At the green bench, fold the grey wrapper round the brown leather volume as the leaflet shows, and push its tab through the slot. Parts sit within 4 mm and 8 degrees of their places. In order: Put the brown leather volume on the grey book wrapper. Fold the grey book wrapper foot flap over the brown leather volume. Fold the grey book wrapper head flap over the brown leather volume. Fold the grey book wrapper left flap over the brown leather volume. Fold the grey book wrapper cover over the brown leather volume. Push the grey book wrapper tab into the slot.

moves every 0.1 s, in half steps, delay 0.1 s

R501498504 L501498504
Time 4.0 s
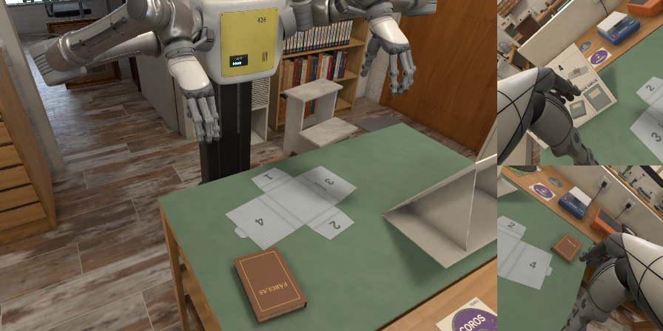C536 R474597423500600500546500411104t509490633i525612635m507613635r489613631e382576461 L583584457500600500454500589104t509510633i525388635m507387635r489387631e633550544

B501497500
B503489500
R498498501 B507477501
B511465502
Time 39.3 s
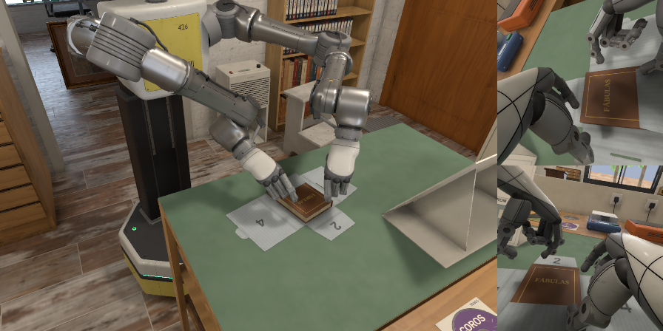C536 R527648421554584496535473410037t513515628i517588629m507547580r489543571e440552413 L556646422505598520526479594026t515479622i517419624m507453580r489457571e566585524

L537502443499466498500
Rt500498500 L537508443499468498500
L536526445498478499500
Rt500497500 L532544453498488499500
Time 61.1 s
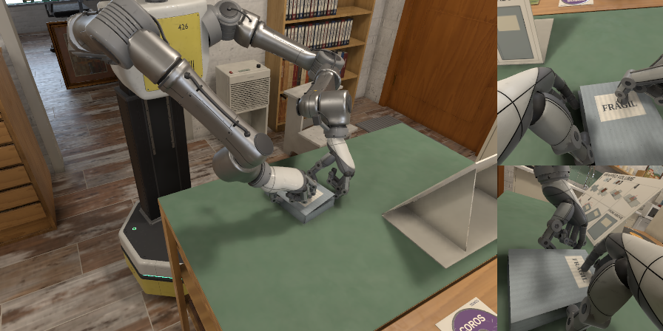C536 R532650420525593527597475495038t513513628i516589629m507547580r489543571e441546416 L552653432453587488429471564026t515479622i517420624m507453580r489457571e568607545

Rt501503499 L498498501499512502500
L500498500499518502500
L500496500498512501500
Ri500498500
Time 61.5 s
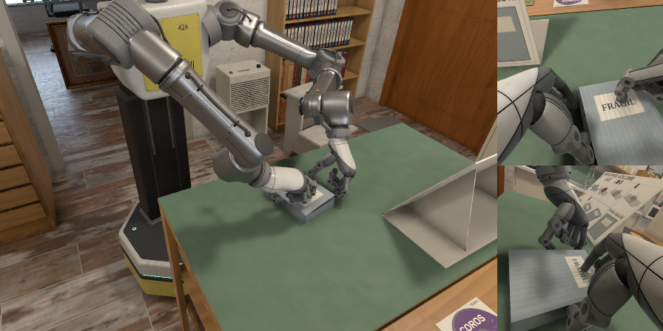C536 R532650420525593527597475495038t513514627i516589629m507547580r489543571e441545416 L552653433451587490434470569026t515479622i517420624m507453580r489457571e568606545

hold
hold
Rt500502500 L501498504498504501500
R496504499 L506498507498508501500
R496506499502500506500e512506505
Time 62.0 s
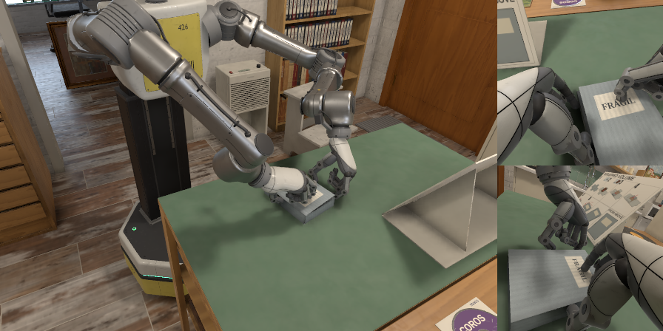C536 R532650420525593527597475495038t513514627i516589629m507547580r489543571e441545416 L553653433451587491435471570026t515479622i517420624m507453580r489457571e568606546

R497506497502500508500i500497500 L502498501500504500500
R499502498502500506500t500501501 L498498501
R498502501502500506500 L496498501500500500500
R498502501502500508500
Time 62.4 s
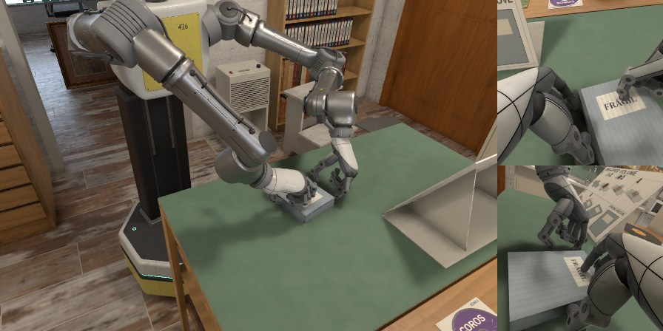C536 R532651419522593529598479495037t513514628i517588629m507547580r489543571e442545417 L553653433451587492437471572026t515479622i517420624m507453580r489457571e569605546

R498504501502500508500t500501500 L498498501
Rt500500499
hold
Ri499499501
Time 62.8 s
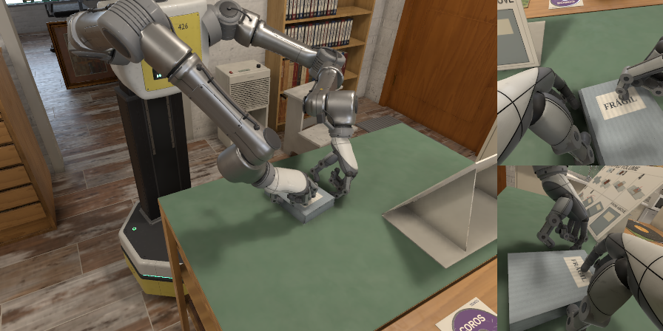C536 R532651419519594530598482495037t513514628i517588629m507547580r489543571e445544419 L553653434451587492437471572026t515479622i517420624m507453580r489457571e569605546

hold
R494504500 L499498502
R488494495t500500501 L507490508
R480480489499500504500i499499500e495482504 L515476514501500498500
R471450492493500512500t500499500e499440525 L518448526509500489500
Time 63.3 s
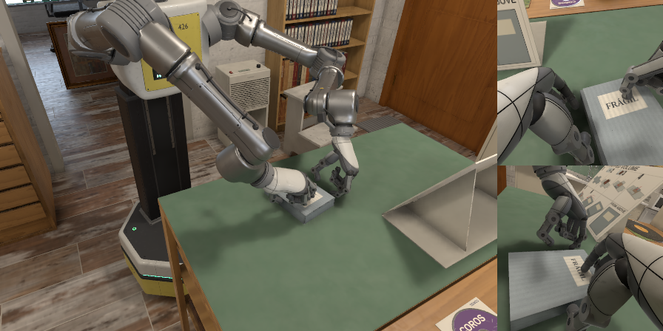C536 R531650419518594530598482495037t513514628i516587630m507547580r489543571e445543419 L555652434451587492437471572026t515479622i517420624m507453580r489457571e569605547

R462420499485500521500i500501500 L515424535517500480500
R459402508478500525500 L503404539522500475500
R460404514478500525500i501501500e532388605 L496406535522500475500
R474438510485500519500e522432575 L496436520514502483500
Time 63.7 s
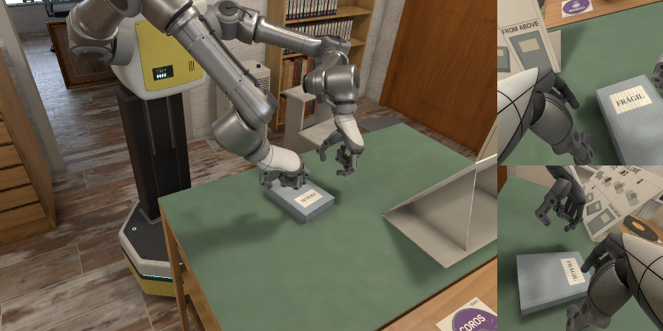C536 R523635418506598520600495496038t513513627i516588630m507547580r489543571e445525429 L557637442463593501433472568026t515479622i517420624m507453580r489457571e572594548

R488474502e515478535 L495474506506502492500
Re511502509
L499500496502500499500
R497498503500500500500 L498498501
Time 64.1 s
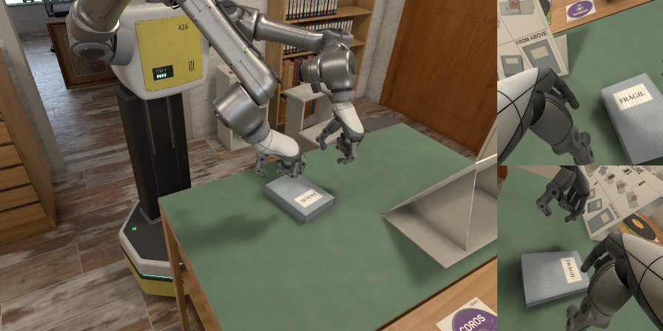C536 R521630418500599515600501496038t513513627i516588629m507547580r489543571e447516438 L557632443468595506432473568026t515479622i517420624m507453580r489457571e573588546

hold
hold
hold
R498500499
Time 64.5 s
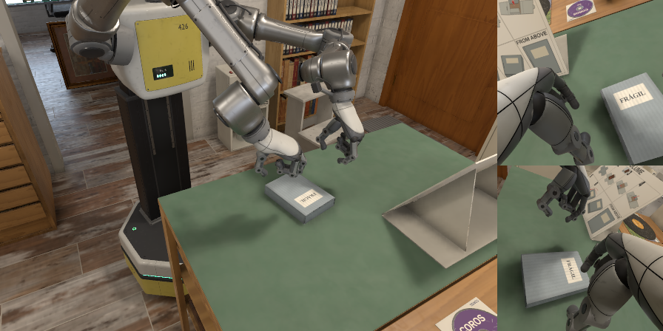C536 R521630419500599515600501496038t513513627i516588629m507547580r489543571e447515438 L557632443468595506431473567026t515479622i517420624m507453580r489457571e573588546

hold
hold
hold
hold
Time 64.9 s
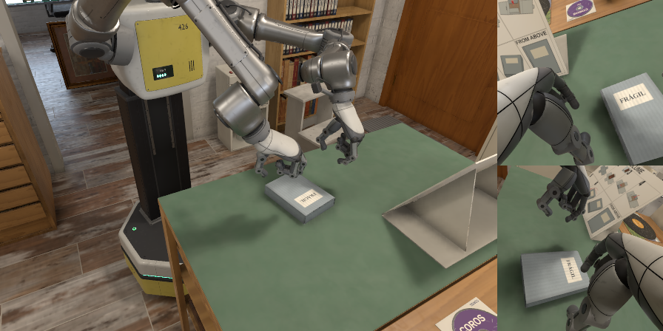C536 R521630419499599515600501496038t513513627i516588629m507547580r489543571e447515438 L558632443468594506431472567026t515479622i517420624m507453580r489457571e573588546

hold
hold
hold
hold
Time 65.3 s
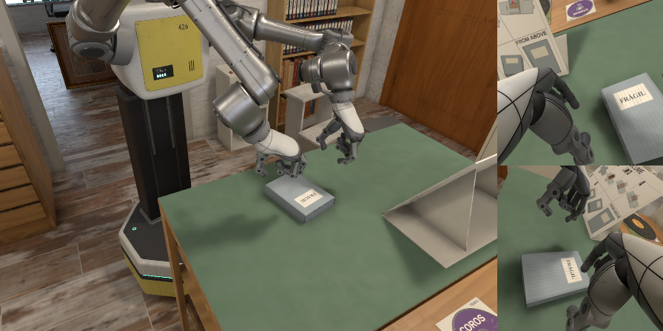C536 R521630419500599515600501496038t513513627i516588629m507547580r489543571e447515438 L558632443468595506431473567026t515479622i517420624m507453580r489457571e573588546

done
